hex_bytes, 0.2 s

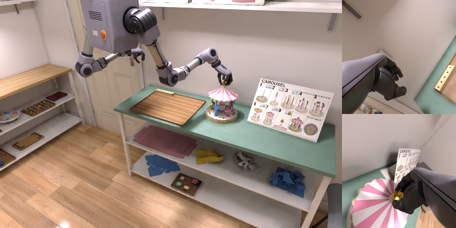R 329 634 1405, 0 100 1, 97 0 -23, 20, tips 14 29 124, 22 64 125, 5 64 124, -12 43 56, -28 41 51. L -260 580 1776, 17 92 34, -75 35 -56, 25, tips 15 -27 124, 22 -67 125, 5 -67 125, -11 -40 66, -27 -37 59. Base. Camera 885, -2 52 85, 100 4 0

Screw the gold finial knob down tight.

8097F88047F47FECDCF24800800800800800800800800800800800800800800800800800800800800800BD8800800800800800800800800800800800800800800800800800800
